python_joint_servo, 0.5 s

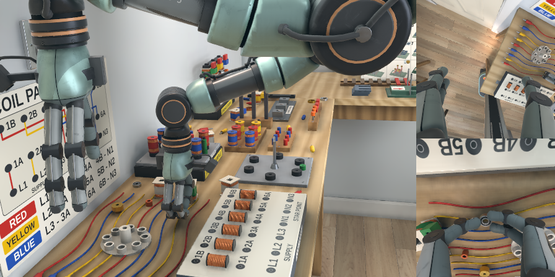R joints 18 0 56 0 -74 -71, 499 -241 818, 0 0 -100, 33 94 0, 12, tips 0 -16 130, 12 11 131, -12 14 132. L joints 39 -14 69 -11 -109 95, 600 130 1081, 0 0 -100, 0 -100 0, 126, tips 0 75 145, 12 -74 147, -12 -74 147. Torso joints 915. Base. Camera 466 649 1288, -3 -95 -32, -100 5 -5
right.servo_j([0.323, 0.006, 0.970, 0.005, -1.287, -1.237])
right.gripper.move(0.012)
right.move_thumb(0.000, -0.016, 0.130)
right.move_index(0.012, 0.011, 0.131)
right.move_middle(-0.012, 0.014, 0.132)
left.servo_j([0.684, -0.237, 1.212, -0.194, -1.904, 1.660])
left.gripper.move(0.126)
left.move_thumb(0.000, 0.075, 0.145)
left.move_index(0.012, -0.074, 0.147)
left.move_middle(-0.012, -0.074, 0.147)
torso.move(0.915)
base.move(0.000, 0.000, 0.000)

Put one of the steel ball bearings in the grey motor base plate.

right.servo_j([0.055, 0.168, 1.489, 0.167, -1.541, -1.247])
right.gripper.move(0.000)
right.move_thumb(0.000, -0.011, 0.127)
right.move_index(0.012, 0.008, 0.129)
right.move_middle(-0.012, 0.008, 0.129)
left.servo_j([0.685, -0.237, 1.209, -0.193, -1.902, 1.660])
